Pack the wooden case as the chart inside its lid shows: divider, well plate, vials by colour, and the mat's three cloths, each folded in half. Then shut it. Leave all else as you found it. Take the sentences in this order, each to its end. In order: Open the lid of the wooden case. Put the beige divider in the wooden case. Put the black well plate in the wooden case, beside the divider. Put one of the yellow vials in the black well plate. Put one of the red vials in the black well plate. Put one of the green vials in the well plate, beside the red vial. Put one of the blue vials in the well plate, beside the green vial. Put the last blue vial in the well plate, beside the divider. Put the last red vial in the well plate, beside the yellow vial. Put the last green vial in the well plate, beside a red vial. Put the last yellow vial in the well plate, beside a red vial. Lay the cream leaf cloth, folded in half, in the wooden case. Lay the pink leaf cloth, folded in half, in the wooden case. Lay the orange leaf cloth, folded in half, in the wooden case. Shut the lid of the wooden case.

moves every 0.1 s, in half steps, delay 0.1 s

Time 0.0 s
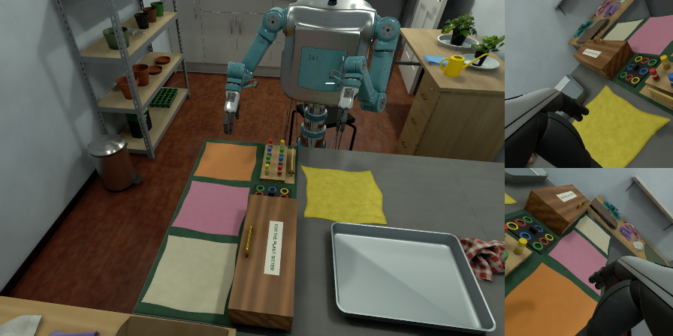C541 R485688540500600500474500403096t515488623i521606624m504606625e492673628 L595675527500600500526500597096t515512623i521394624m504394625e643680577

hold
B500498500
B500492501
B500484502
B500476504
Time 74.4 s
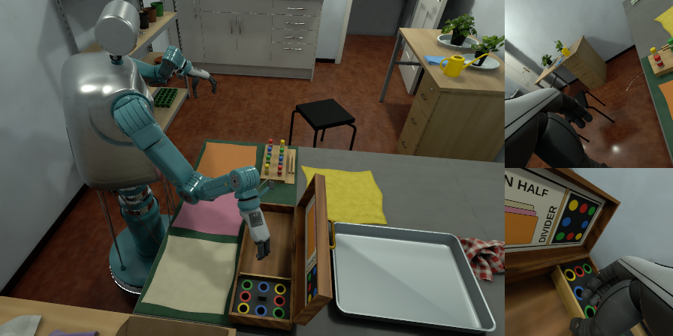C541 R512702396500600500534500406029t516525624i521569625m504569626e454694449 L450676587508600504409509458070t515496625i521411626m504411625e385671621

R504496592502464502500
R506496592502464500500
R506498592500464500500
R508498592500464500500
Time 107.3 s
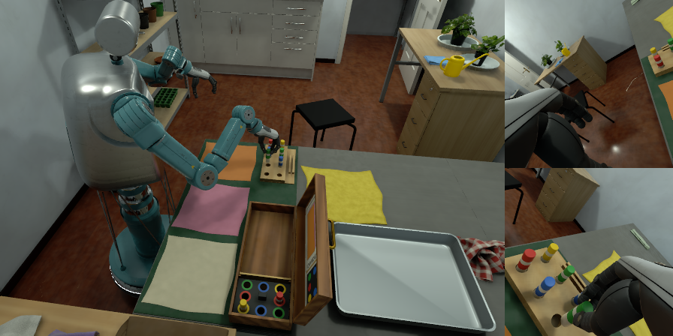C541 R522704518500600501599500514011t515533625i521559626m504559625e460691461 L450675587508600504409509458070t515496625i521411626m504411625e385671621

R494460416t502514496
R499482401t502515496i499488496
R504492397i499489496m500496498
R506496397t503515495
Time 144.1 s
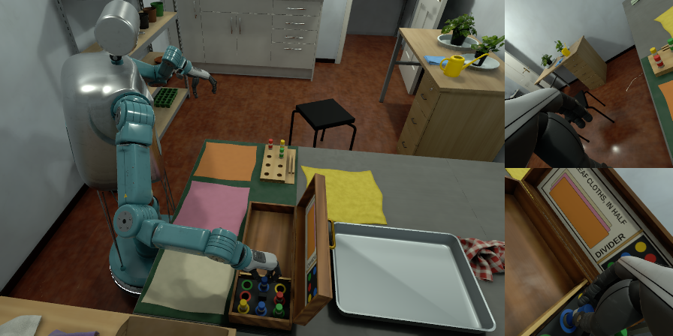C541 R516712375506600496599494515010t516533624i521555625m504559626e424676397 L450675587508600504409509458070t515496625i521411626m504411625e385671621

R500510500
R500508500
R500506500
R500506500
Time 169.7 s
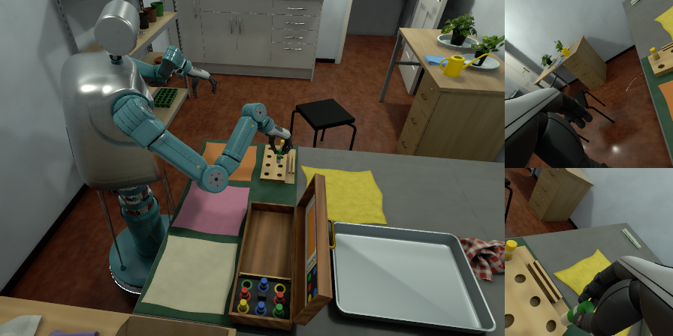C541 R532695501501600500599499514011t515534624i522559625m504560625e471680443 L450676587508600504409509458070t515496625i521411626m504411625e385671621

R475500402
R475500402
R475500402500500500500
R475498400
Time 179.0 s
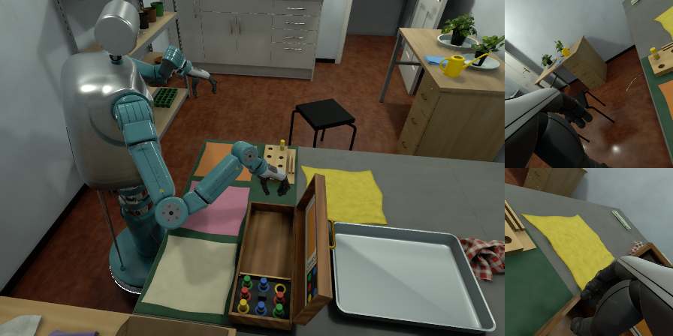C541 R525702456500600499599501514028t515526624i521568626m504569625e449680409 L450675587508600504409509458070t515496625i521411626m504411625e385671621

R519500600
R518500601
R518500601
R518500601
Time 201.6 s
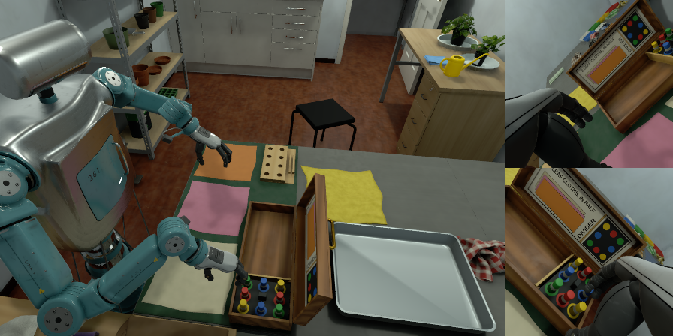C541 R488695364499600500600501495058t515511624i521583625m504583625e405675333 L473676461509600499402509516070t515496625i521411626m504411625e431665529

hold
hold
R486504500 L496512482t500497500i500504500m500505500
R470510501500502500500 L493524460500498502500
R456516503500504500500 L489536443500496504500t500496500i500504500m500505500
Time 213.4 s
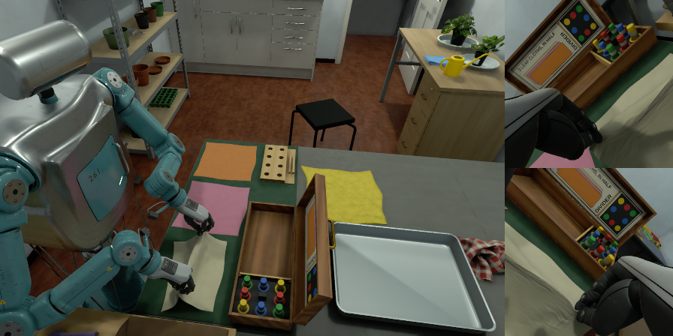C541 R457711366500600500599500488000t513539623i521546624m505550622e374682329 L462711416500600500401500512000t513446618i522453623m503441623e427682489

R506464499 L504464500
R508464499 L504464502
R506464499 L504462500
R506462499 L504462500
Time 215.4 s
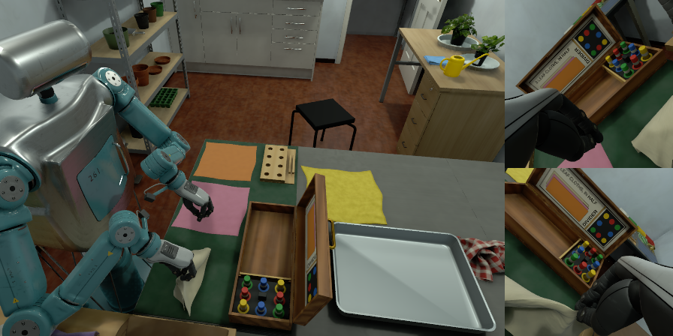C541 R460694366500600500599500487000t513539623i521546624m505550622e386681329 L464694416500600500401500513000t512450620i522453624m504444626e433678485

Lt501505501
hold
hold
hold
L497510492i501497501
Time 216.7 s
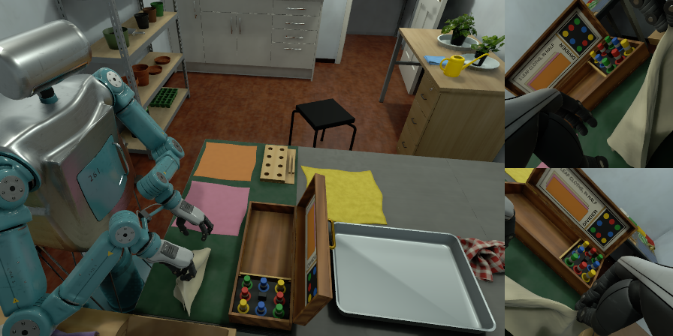C541 R460694366500600500599500487000t513539623i521546624m505550622e386681329 L460708408500600500401500512043t513483623i524424627m503424625e427681481

L492548487i499500500e490506497
L493540491t501499500
L498528496t501499500i499501500m501500500
L498514498t502499500i499501499
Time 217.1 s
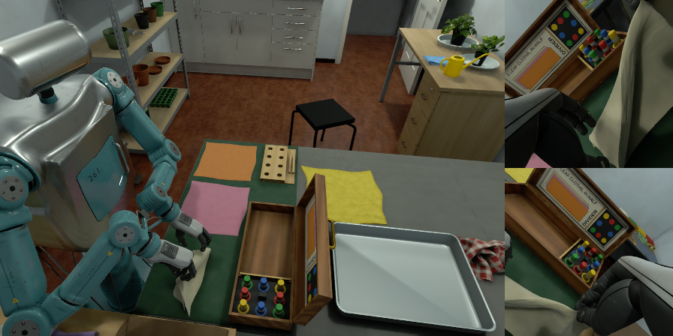C541 R460694366500600500599500487000t513539623i521546624m505550622e386680329 L459718405500600500401500512044t514483624i522424626m503424625e425683480

L500504498
hold
hold
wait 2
L492504497498498502500
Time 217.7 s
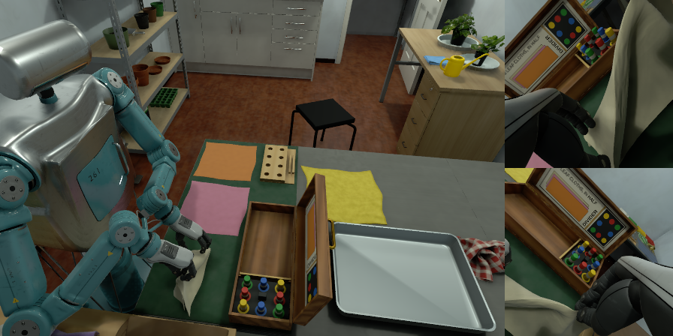C541 R460694366500600500599500487000t513539623i521546624m505550622e386681329 L458720405500600500401500513043t515482624i521425625m504424625e424683480

L485510492
L485518492
L489524493
L496526496
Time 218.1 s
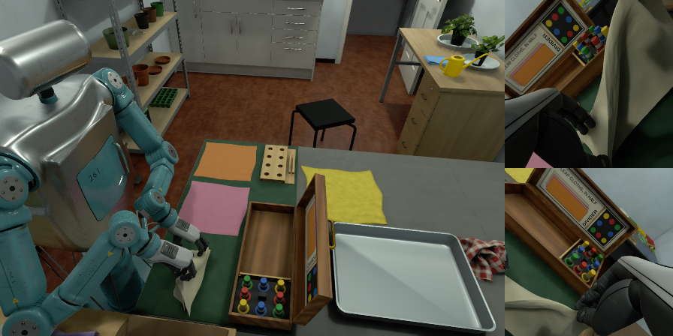C541 R460694366500600500599500487000t513539623i521546624m505550622e386680329 L456723403499600499401500512043t515482624i521425625m504424625e422684479

L500524498
L500520500
L498514500
L500508500
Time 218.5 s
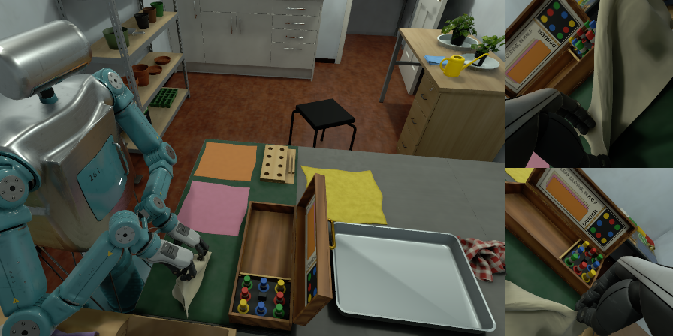C541 R460694366500600500599500487000t513539623i521546624m505550622e386681329 L456727403500600499401500512043t515482624i521425625m504424625e421685479

hold
hold
hold
Lm500501500
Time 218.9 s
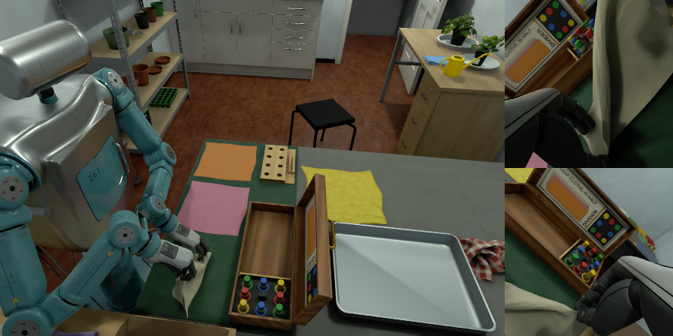C541 R460694366500600500599500487000t513539623i521546624m505550622e386681329 L456728403500600499401500512043t515482624i521425625m504424625e420685479

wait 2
L500502502
L500504502
L498506500i499500501
L498508500
Lm499499500
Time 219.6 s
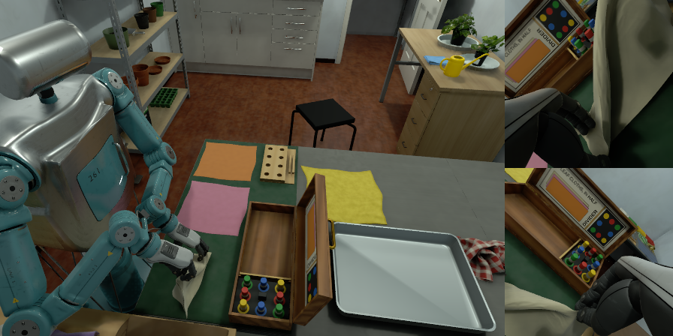C541 R460694366500600500599500487000t513539623i521546624m505550622e386680329 L456728403500600499401500512042t515482624i521425625m504425625e420685479

hold
hold
Li500500499
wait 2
Lm500500501
hold
Lt500498500i501502500m500502500
Lt500496500i500504500m500505500
hold
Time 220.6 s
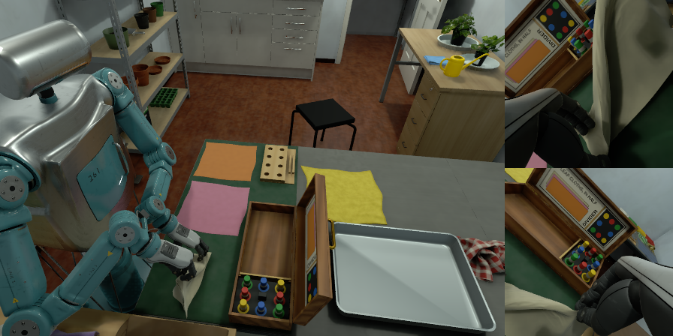C541 R460694366500600500599500487000t513539623i521546624m505550622e386681329 L456728403500600499401500512042t515482624i521425625m504425625e420685479

Lt500497500i500504500
Lt500497500i500504500m500505500
Li500504500
Lt500497500i500504500m500505500
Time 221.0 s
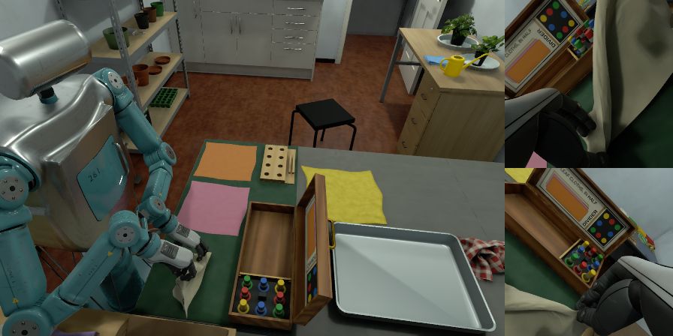C541 R460694366500600500599500487000t513539623i521546624m505550622e386681329 L456728403500600499401500512034t516478624i521429625m504428625e420685479

Lt500497500i500504500m500505500
Li500504500
Lt499497500i500505500m500504500
Lt499497500i500505500m500504500
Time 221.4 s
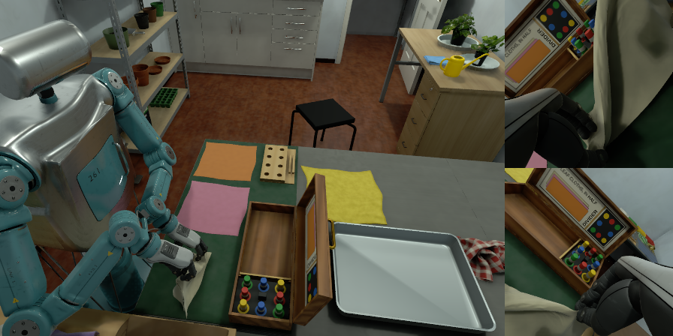C541 R460694366500600500599500487000t513539623i521546624m505550622e386681329 L456728403500600499401500512027t516475624i521432625m504433625e420685479

Lt500497500i500505500m500504500
Lt500497500i500506500m500505500
Lt500496500i500506499m500505500
Li500507499m500505500
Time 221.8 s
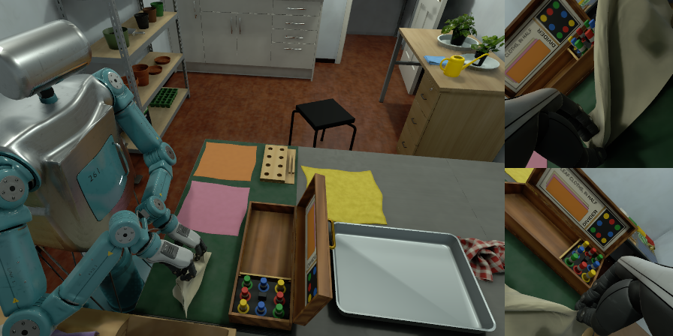C541 R460694366500600500599500487000t513539623i521546624m505550622e386681329 L456728403500600499401500512020t515472624i521436626m504437625e420685479

Lt500496500i500506499m500505500
L498504500t500496500i500505500m500505500
Lt500496500i500504500m500505500
L498506500t500496500i500505500m500505500
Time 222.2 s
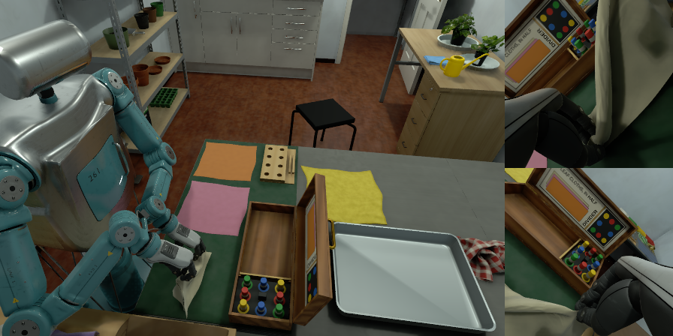C541 R460694366500600500599500487000t513539623i521546624m505550622e386681329 L456728403500600499401500512010t515467624i521443625m504442625e420685479

Lt500496500i500505500m500505500
Lt500495500i500506500m500506500
Lt500493500i500502500m500506500
Lt500497499i500501499m500506499
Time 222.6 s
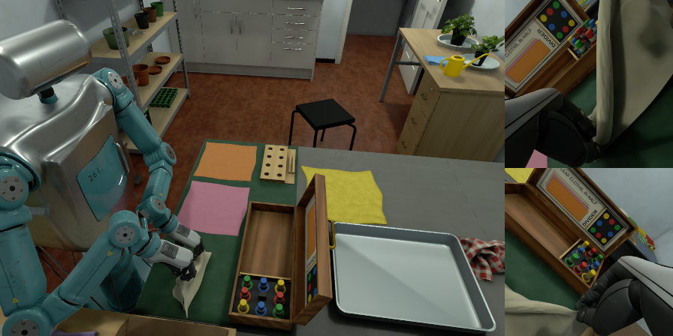C541 R460694366500600500599500487000t513539623i521546624m505550622e386680329 L456728403500600499401500512005t515466625i521446627m504448626e420685479

L496506500t501489497i499509497m501504498
Lt502483495i499514496m501506497
Lt502479493i499516494m501506496
Lt502479493
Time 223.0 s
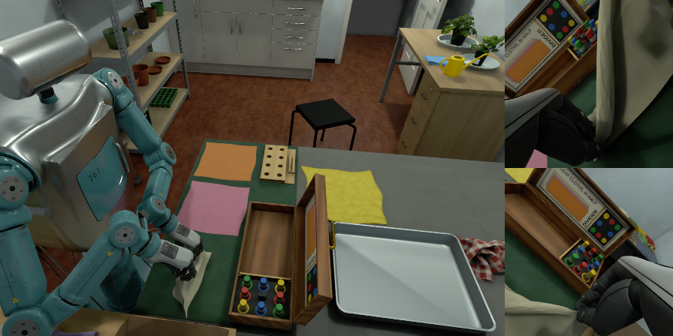C541 R460694366500600500599500487000t513539623i521546624m505550622e386681329 L456728403500600499401500512002t515466625i521447626m504450626e420685479

L498506500m501507497
Lt502479493
hold
hold
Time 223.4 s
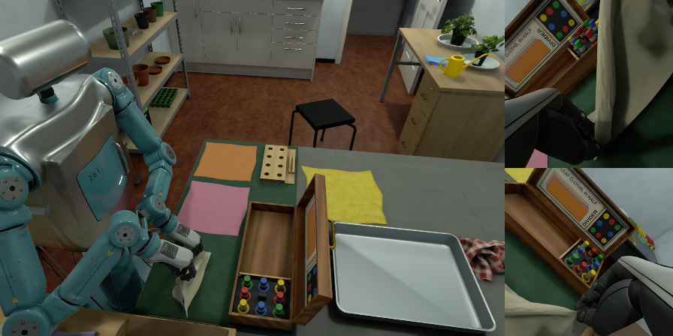C541 R460694366500600500599500487000t513539623i521546624m505550622e386681329 L456728403500600499401500512000t515465625i523451625m505452625e420685479

hold
hold
hold
L498504500
hold
hold
hold
L500506498
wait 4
L498504500
hold
hold
R502500500 L500492500
R506500499 L500476500
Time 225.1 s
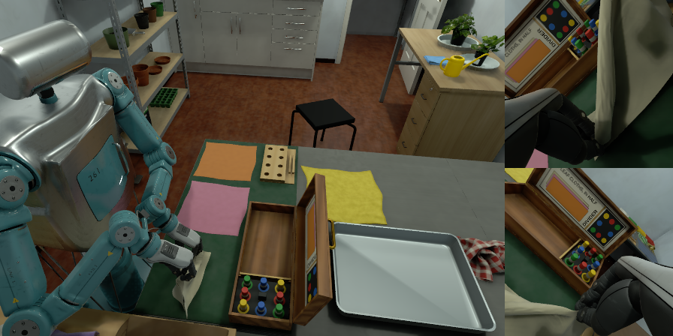C541 R460694366500600500599500487000t513539623i521546624m505550622e386681329 L456728403500600499401500512000t516464625i523451625m505451625e420685479

R508500499 L502460504
R508500499 L505450507500500498500
R508498499 L510446513
R510498499 L514448517502500496500
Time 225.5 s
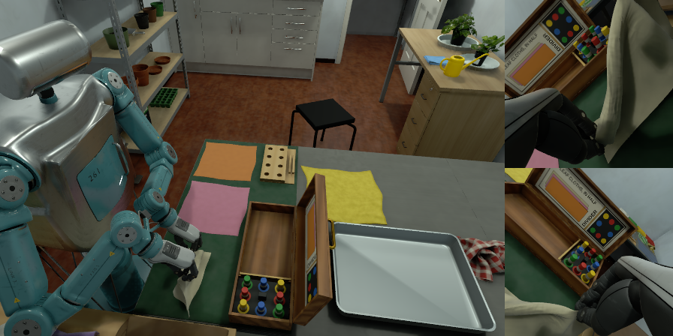C541 R461694366500600500599500487000t513539623i521546624m505550622e387680329 L456720404500600499401500512000t516464625i523451625m505452625e422685479

R510496501 L514450519501502494500
R508496501 L514450519499502492500e523488511
R508496501 L516450516499500492500
R510498499 L517450512499500492500
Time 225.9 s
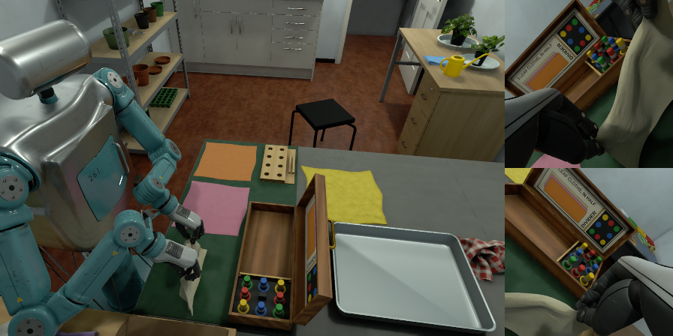C541 R463693366500600500599500487000t513539623i521546624m505550622e389680330 L459709408504600499401504513000t516463625i523451625m505452625e425683482

R510498499 L517448510499500492500
R508498501 L519448510499500492500
R508496501 L521450508501500490500
R510496499 L521450508501500490500
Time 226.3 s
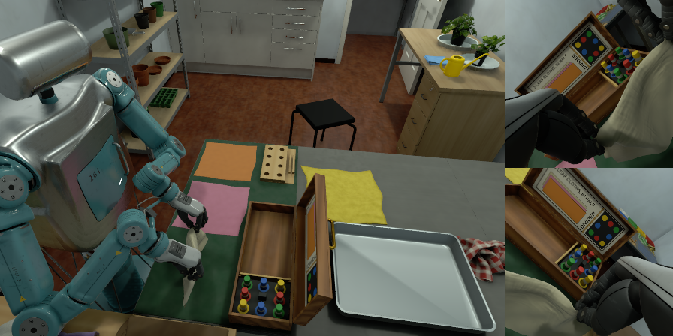C541 R465692366500600500599500487000t513539623i521546624m505550622e391680330 L463698410510599498401510513000t516463625i523451625m505452625e430680482

R510498499 L519450504499500490500
R508498499 L518450502499500490500e524478495
R508498499 L520450500499500490500e525476493
R510498499 L520450500499500490500e523478491
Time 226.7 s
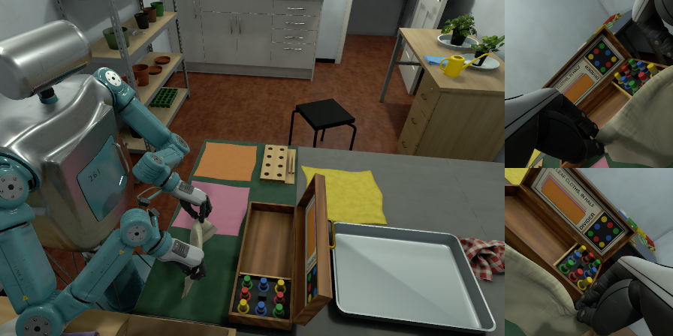C541 R467692366500600500599500487000t513539623i521546624m505550622e393680331 L468688411518598498402518512000t516463625i523451625m505452625e434676482

R510498501 L520450500499500490500e521480490
R508498501 L520450500499500490500e519478492
R506498499 L516460500499500492500e515482492
R506498499 L510472499499500494500e511488495
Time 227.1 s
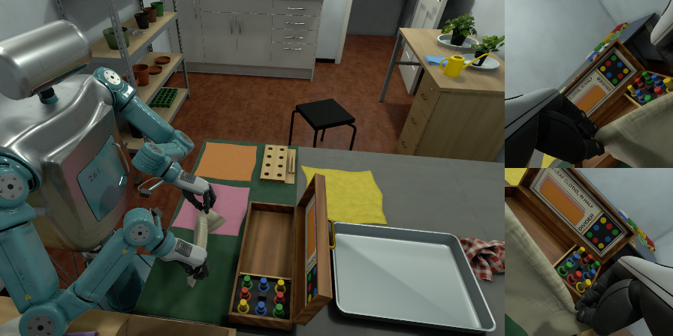C541 R469691366500600500599500487000t513539623i521546624m505550622e394679331 L472677411525597497404525512000t516463625i523451625m505452625e439672480

L506486499
hold
hold
hold
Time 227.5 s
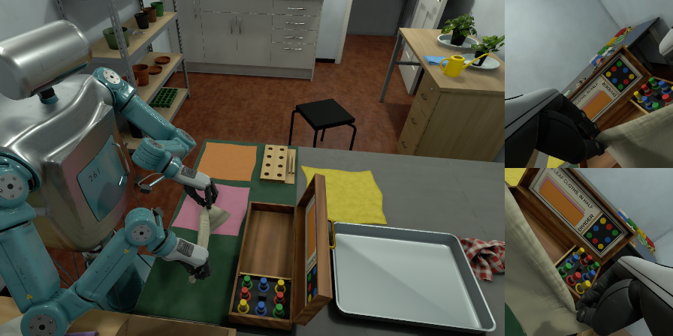C541 R470691366500600500599500487000t513539623i521546624m505550622e395679331 L474673411527596497405527512000t516463625i523451625m505452625e440670479

hold
R500502500500498500500
hold
hold
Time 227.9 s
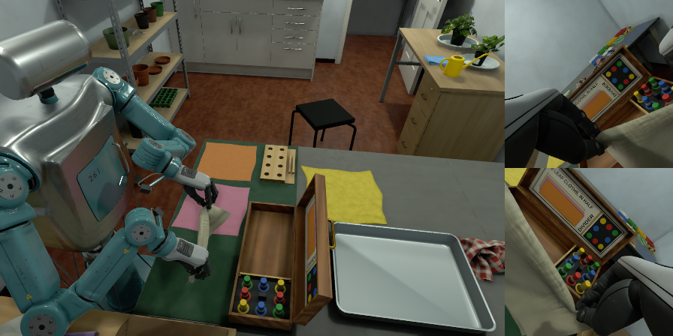C541 R470691366500600500599500488000t513539623i521546624m505550622e395679331 L474673411527596497405527512000t516463625i523451625m505452625e440670479

hold
hold
hold
hold
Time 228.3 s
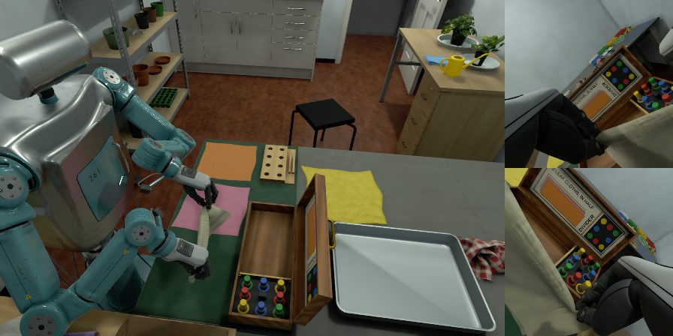C541 R470691366500600500599500488000t513539623i521546624m505550622e395679331 L474673411527596497405527512000t516463625i523451625m505452625e440670479

hold
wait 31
R501498510 L503508510500500502500
R504496522 L508516521499500506500
R508496533 L512524533499498510500
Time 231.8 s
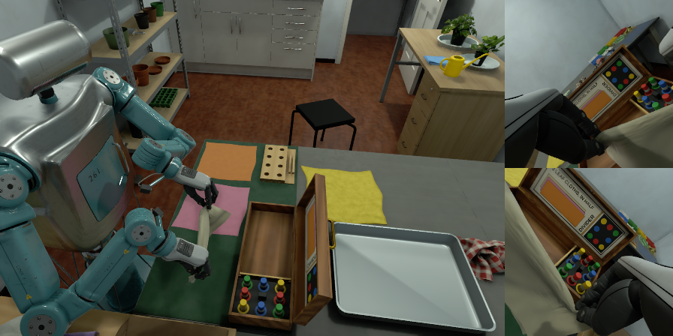C541 R470691367500600500599500488000t513539623i521546624m505550622e395679332 L474674412527596497404527512000t516463625i523451625m505452625e440670480

R508496539 L512528539501498512500
R509496541500500498500 L513530543501500512500
R509496543 L515528543501500512500
R507498543 L513526545501500512500
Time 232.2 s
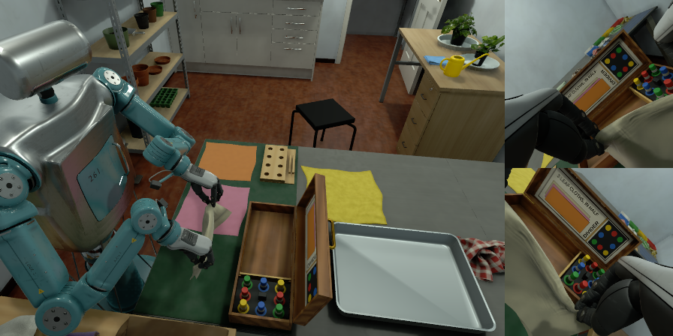C541 R471690375500600500599500488000t513539623i521546624m505550622e400680337 L476679420519598497403519512000t516463625i523451625m505452625e438673487

R509498543 L513524547501500510500
R509498541 L513522547501500510500e495500547
R509498541 L512520549501500510500
R507498543 L512516549501500510500
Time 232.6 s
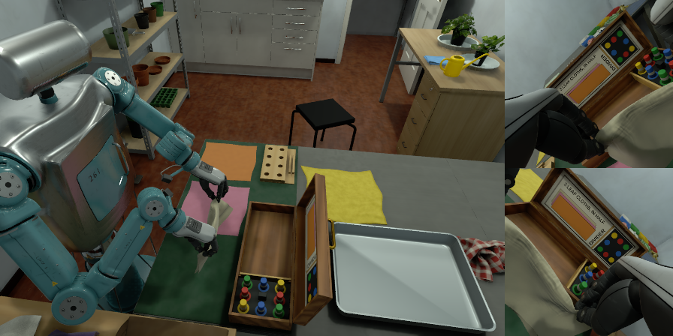C541 R473690384501600500599499488000t513539623i521546624m505550622e405681344 L478685429511599498401511512000t516463625i523451625m505452625e436674496

R507500543 L512516549501500510500
R509498543 L512514551501500510500
R509500541 L512512549501500508500
R506500532 L508510539503500506500
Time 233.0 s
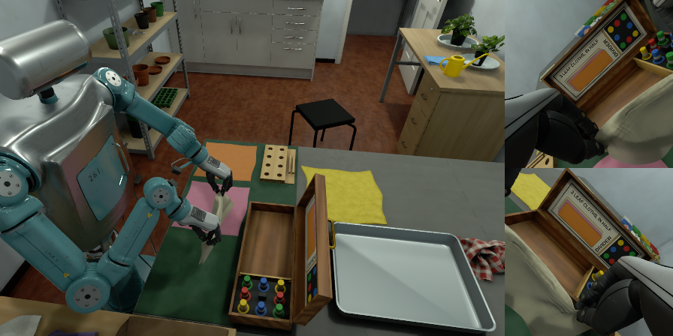C541 R475689393501600500599499488000t513539623i521546624m505550622e409681351 L481688440504600499401504512000t516463625i523451625m505452625e434674506

R502500522 L505506528502500504500
R501498512 L502502514
hold
hold
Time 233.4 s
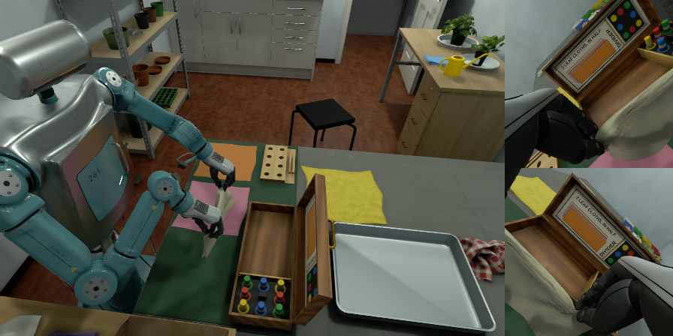C541 R476689398501600500599499488000t513539623i521546624m505550622e411681355 L482690446500600500401500512000t516463625i523451625m505452625e433674511

hold
hold
hold
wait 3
R508506501e507494491 L508504501
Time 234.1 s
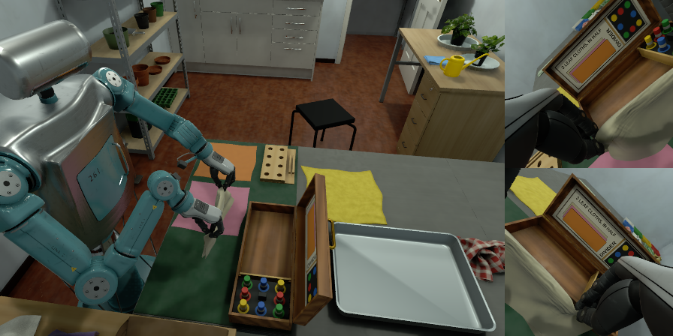C541 R476689398501600500599499488000t513539623i521546624m505550622e411681355 L482690446501600500401501512000t516463625i523451625m505452625e433674511

R514510502e513488486 L514510502500500502500
R522512501500500502500e515486486 L523514503
R527514503e513488494 L527514503
R528516503 L528514503
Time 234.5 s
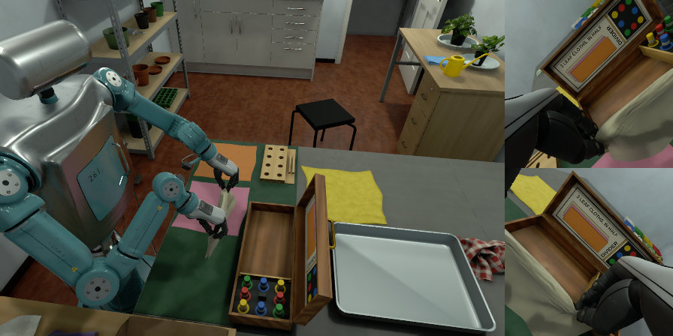C541 R479691398500600500599500488000t513539623i521546624m505550622e413679353 L485692447500600500401500512000t516463625i523451625m505452625e433674511

R528516503 L528516503
R528516501 L526516501
R528516499 L526516501
R528514499e513488494 L528514499
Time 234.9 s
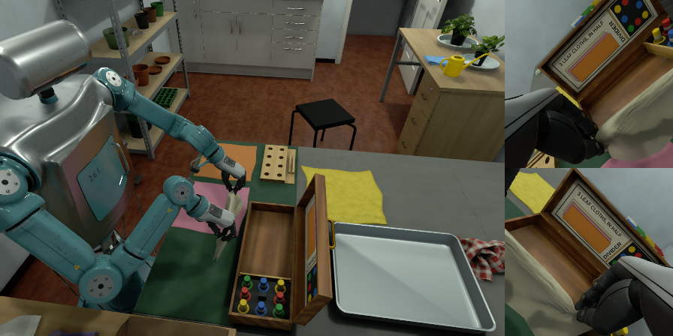C541 R485695399499600500599501488000t513539623i521546624m505550622e415678353 L491695447499600500401499512000t516463625i523451625m505452625e434673510

R528514499e519480486 L528514497
R528514495e515484490 L528514497
R528514495e510492499 L530514497
R528514497e509494505 L530514497
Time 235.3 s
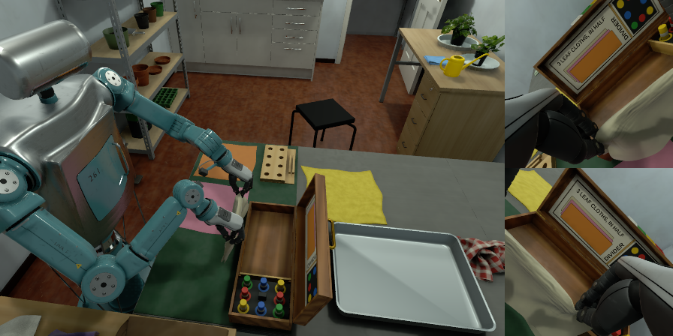C541 R491698398500600500599500488000t513539623i521546624m505550622e418675352 L497698447499600500401499512000t516463625i523451625m505452625e435673509

R530512497500502498500 L528514497500500498500
R530512497 L528514497
R528514497500500498500 L528512497500500498500
R528514497 L530512495
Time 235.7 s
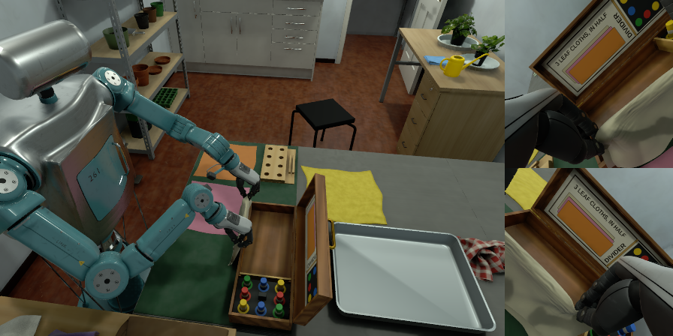C541 R497701398500600500599500488000t513539623i521546624m505550622e420673354 L503701446500600500401500512000t516463625i523451625m505452625e437672507

R530514495500500496500 L530514495500500496500
R530512495 L528514497
R528514497 L526514497
R528514497500500498500 L528514497498500498500
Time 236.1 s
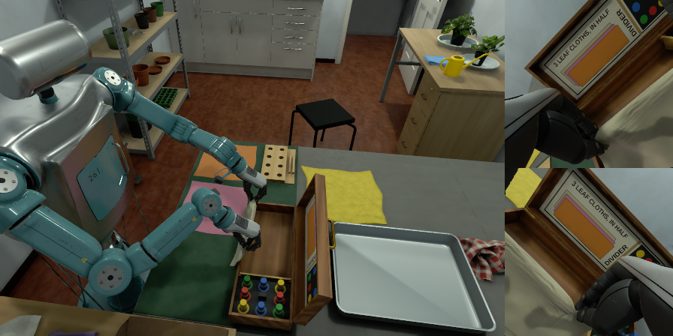C541 R504704397502600500599498488000t513539623i521546624m505550622e422672355 L509704445502600500401502512000t516463625i523451625m505452625e438671504

R528516497500500496500 L528516497500500496500
R528516497 L528516497500500496500
R526514497500500496500 L526514497500500496500
R520512498 L522512498
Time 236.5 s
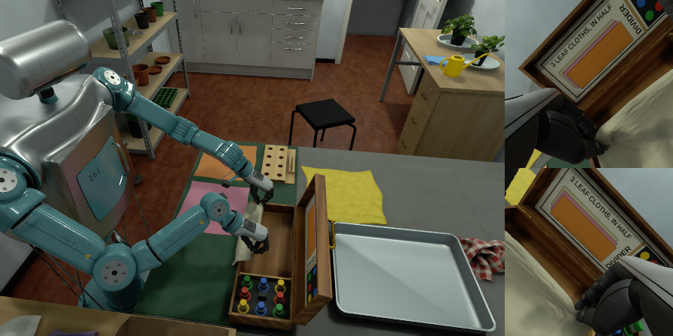C541 R510707396503600499599497488000t513539623i521546624m505550622e424671358 L515707445503600500401503512000t516463625i523451625m505452625e440670501

R514508496 L514508498
R508504499 L508504499
R502502500502500498500 L502500500500500498500
L500500500
